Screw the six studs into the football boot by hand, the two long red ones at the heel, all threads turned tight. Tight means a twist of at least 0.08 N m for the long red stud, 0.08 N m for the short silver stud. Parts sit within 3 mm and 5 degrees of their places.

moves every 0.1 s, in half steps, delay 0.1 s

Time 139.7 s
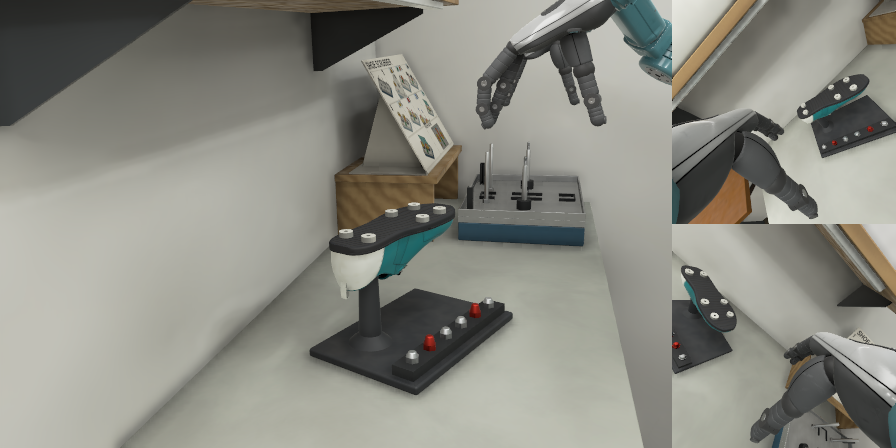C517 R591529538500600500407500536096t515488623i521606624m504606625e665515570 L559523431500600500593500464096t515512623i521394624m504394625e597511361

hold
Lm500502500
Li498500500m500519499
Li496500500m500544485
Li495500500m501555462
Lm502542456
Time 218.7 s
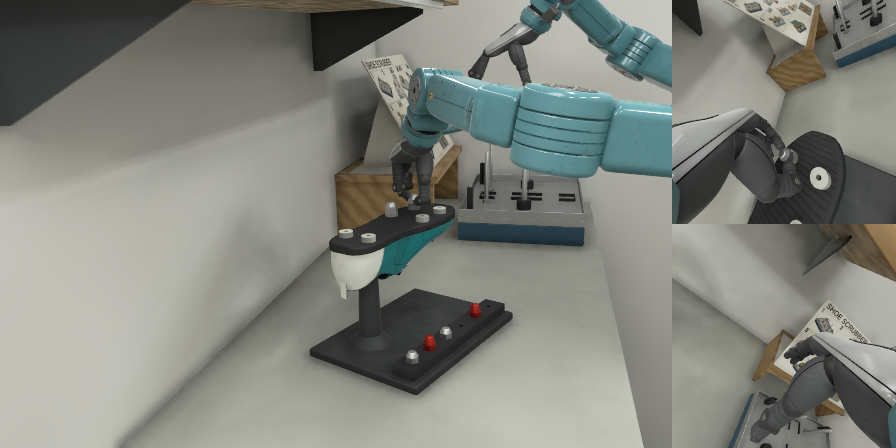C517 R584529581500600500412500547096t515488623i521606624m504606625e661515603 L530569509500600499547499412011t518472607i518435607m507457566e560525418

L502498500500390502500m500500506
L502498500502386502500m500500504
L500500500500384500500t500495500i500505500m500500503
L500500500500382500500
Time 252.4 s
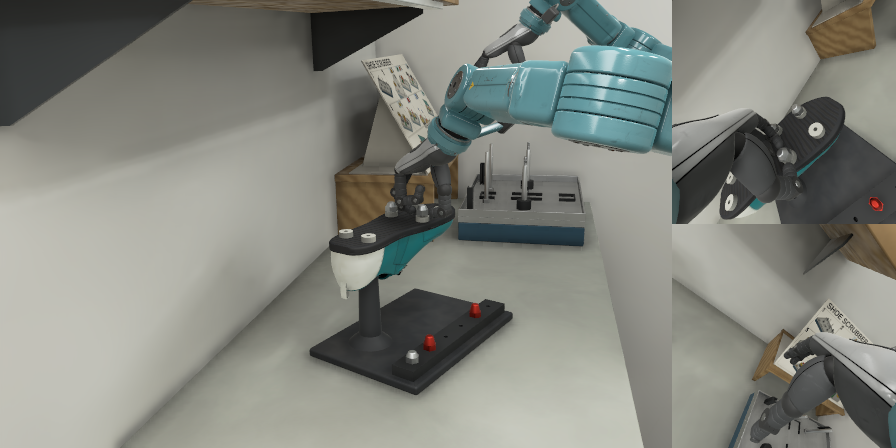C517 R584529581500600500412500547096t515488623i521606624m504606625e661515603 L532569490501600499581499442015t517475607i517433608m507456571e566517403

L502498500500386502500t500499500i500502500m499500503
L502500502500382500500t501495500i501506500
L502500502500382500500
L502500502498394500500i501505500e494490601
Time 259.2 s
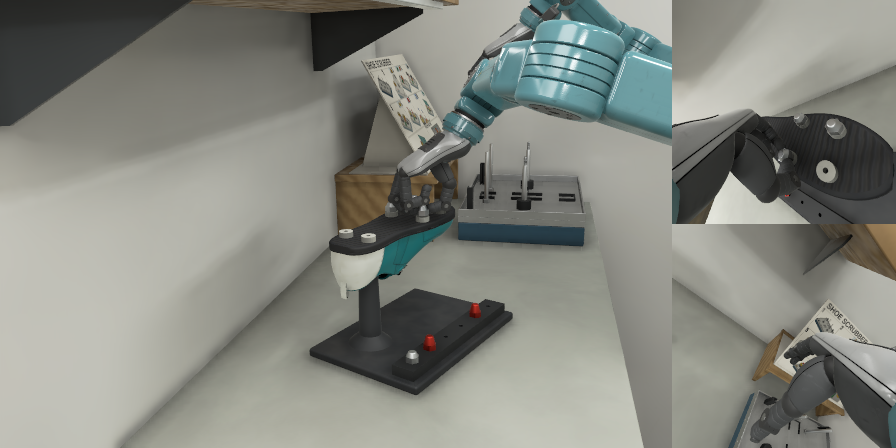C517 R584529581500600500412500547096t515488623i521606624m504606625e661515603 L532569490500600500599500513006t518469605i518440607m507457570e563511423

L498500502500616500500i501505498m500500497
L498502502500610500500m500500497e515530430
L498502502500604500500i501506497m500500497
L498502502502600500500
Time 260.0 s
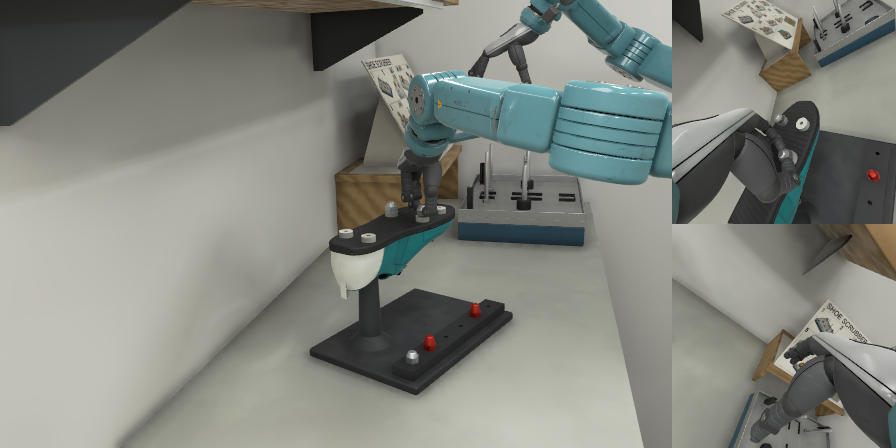C517 R584529581500600500412500547096t515488623i521606624m504606625e661515603 L531569491501600500521500402005t518468606i518439608m507457565e565524402

L500502500500456500500t500502500i500498500
L502500498498416500500t499503500i499497500
L502500498500406500500t499505501i499494500m500500501
L500500500500404500500t499504500m500500504
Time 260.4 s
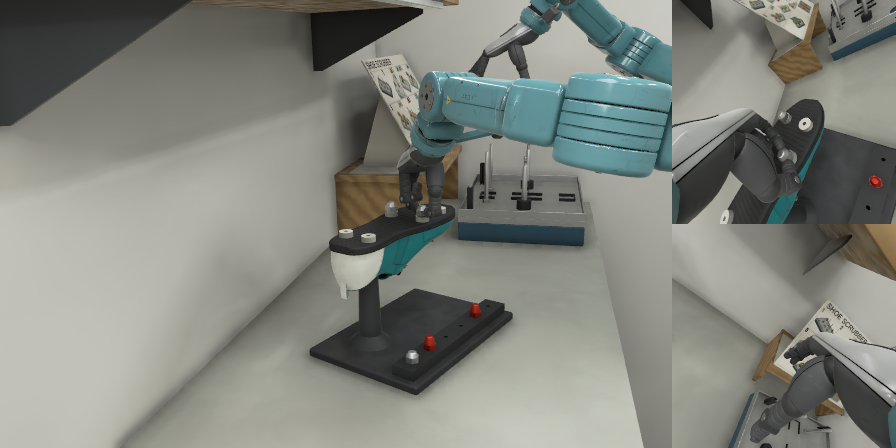C517 R584529581500600500412500547096t515488623i521606624m504606625e661515603 L531569490500600499548499412010t518471606i518437608m507456566e565522401

L502500500500398500500m500500506
L502500498500392500500m500500506
L502498500500388502500
L500500500500384500500t500496500i500504500m499500503
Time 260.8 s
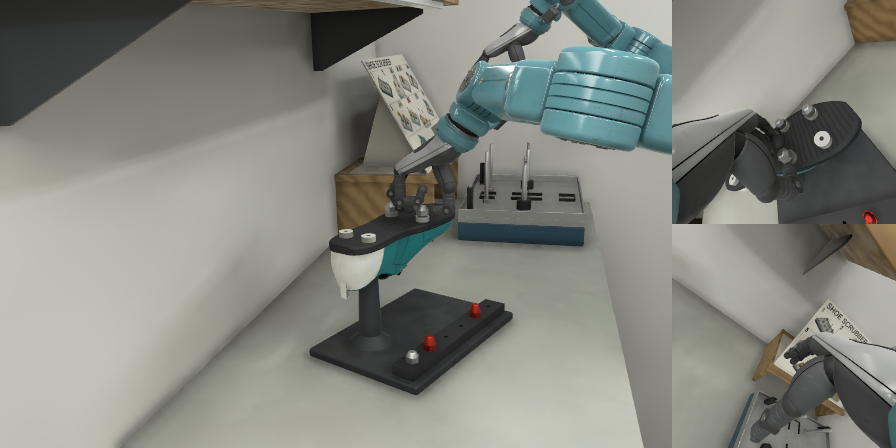C517 R584529581500600500412500547096t515488623i521606624m504606625e661515603 L532569490501600500595499467015t517475606i517432608m507457572e564517407

L502500500500382500500t500495500i500505500
L504500499498386500500i501505500m500500501e491488603
L504500501498400500500t500498500i500505500e500484596
L502500502498432500500t500501499i500501499m500500499
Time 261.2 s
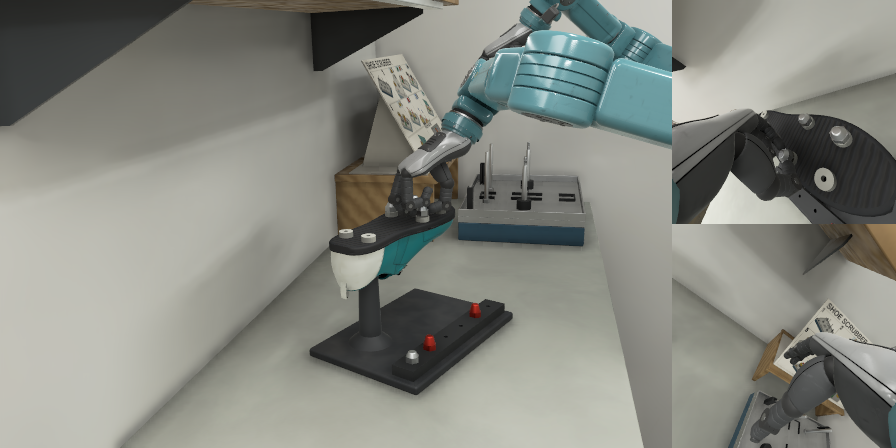C517 R584529581500600500412500547096t515488623i521606624m504606625e661515603 L532569490500600500589500546009t517471607i518437608m506457574e562513426

L500500500500494500500t501497499i501504498m500500497
L500502498500554498500t501495498i501505497
L498500498500594498500m500500497e505498418
L498500500500610500500t500495498i501505498m500500497
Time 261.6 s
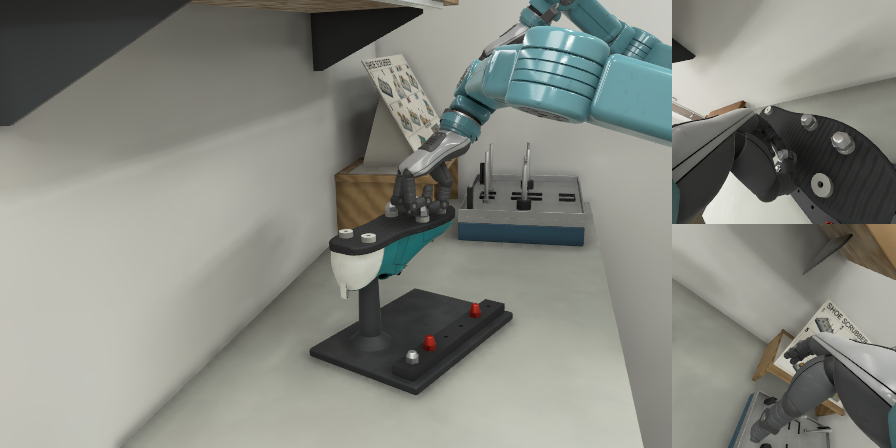C517 R584529581500600500412500547096t515488623i521606624m504606625e661515603 L532569490500600500592500540006t518469606i518439607m506457572e562512430

L498500500500616500500m500500497
L498500500502616500500i501505498m500500497e516528401
L498500500502612500500m500500497
L498500502502608500500m500500497
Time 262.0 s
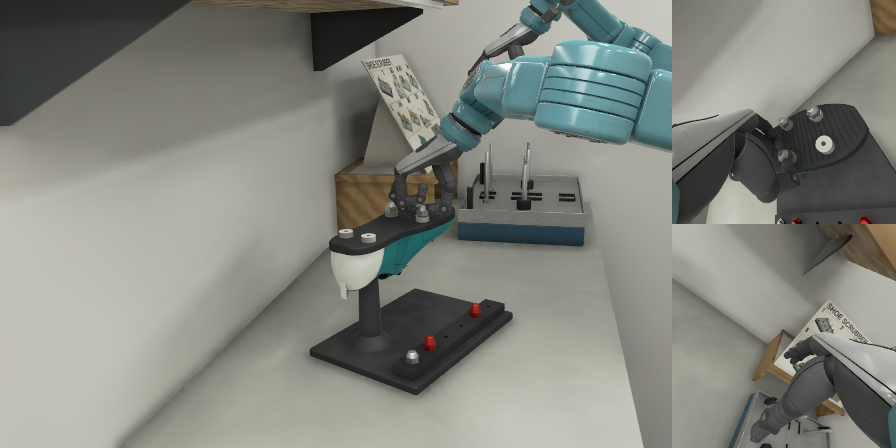C517 R584529581500600500412500547096t515488623i521606624m504606625e661515603 L532569490500600500592500460005t518468606i518439607m506457568e564516410

L496500503500602500500
L496500503500596500500i501506498m500500497
L496500503502594500500t500498499i500503499m500500499
L498500502502596500500t499500500i500501500m500500501
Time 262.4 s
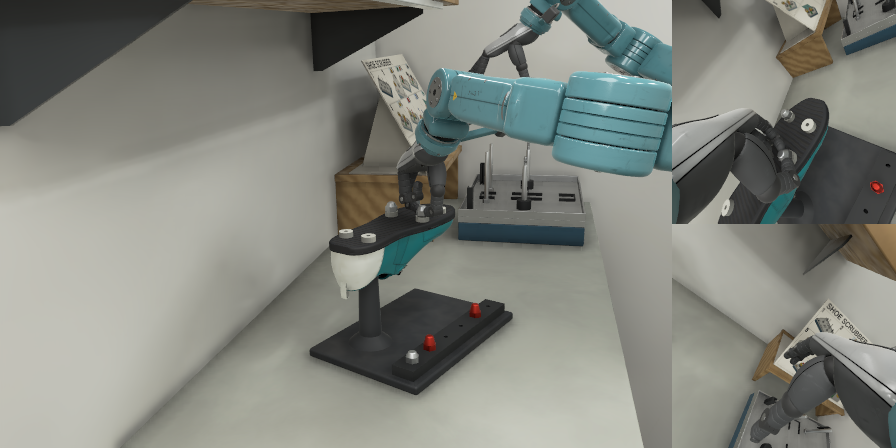C517 R584529581500600500412500547096t515488623i521606624m504606625e661515603 L531569490500600499543499410005t518468606i518439607m506457565e565522401

L498500502502556500500t500501500i500499500e491512516
L498500500500482500500t499502500i500498500
L500500500498428500500t499503499i500497499
L502500498500408500500t499503500i500497500
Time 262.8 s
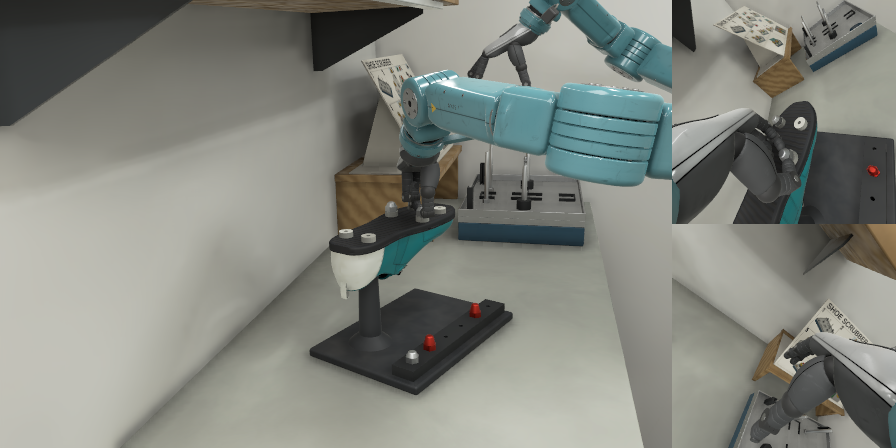C517 R584529581500600500412500547096t515488623i521606624m504606625e661515603 L531569491500600500527500404007t518470607i518438608m506457566e564524402

L502500500500404500500t499505500i499495500m500500503e505468505
L502500500500400500500t500503500m500500506e495476525
L502500500500396500500m500500506
L502500500502390500500m500500505
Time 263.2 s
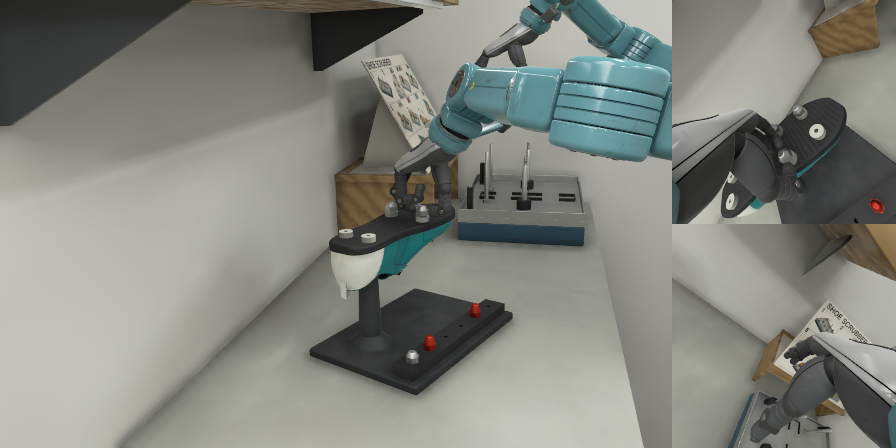C517 R584529581500600500412500547096t515488623i521606624m504606625e661515603 L531569490500600499582499443014t517474606i517433608m506457570e565519403

L500500500500386500500t500498500i500502500
L500500500500382500500t501495500i501505500e485476603
L502500500500382500500
L504500499498394500500i500505500e498480600
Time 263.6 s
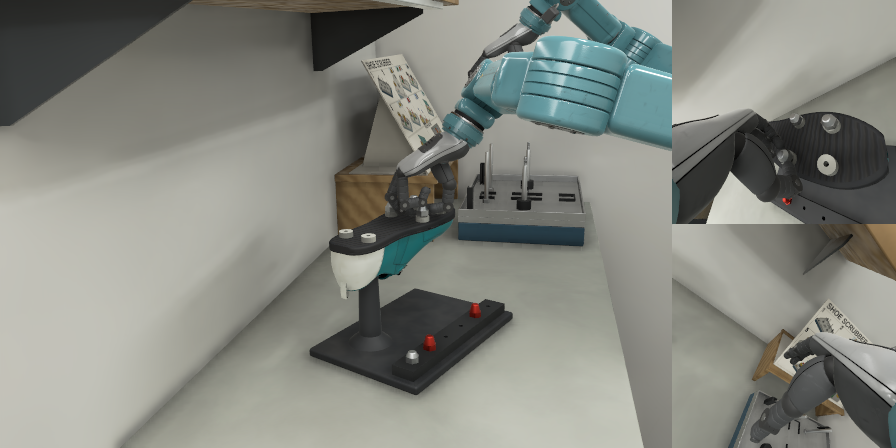C517 R584530581500600500412500547096t515488623i521606624m504606625e661515603 L532569490500600501598500521010t517472606i518435608m506457574e562515419

L504500501498412500500t500501500i500500499e508472586
L502500502498444500500t500500499i500501499m500500499e512470555
L502500500500476500500t500496498i501505498m500500497
Lt500495498
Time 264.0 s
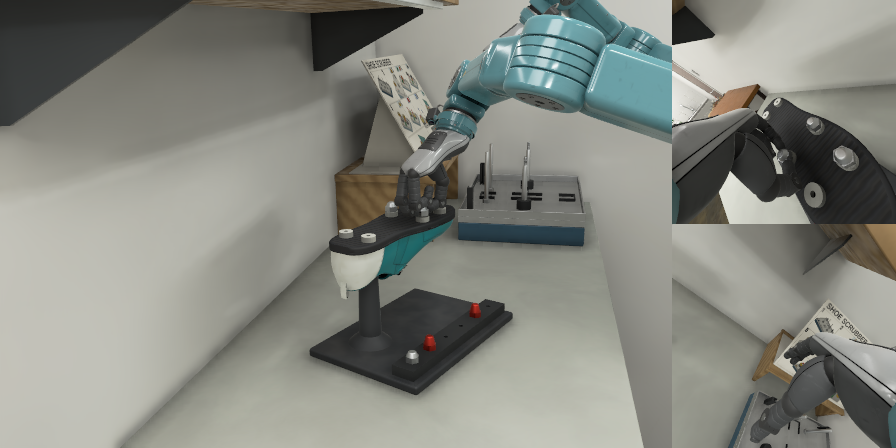C517 R584529581500600500412500547096t515488623i521606624m504606625e661515603 L532569490500600500574500567008t518471606i518438607m506457573e563510436

L500500500t500495499m500500497
Li500505499m500500497
L500500500500512500500t500495499m500500497
L500502500500540500500i501506498m500500497
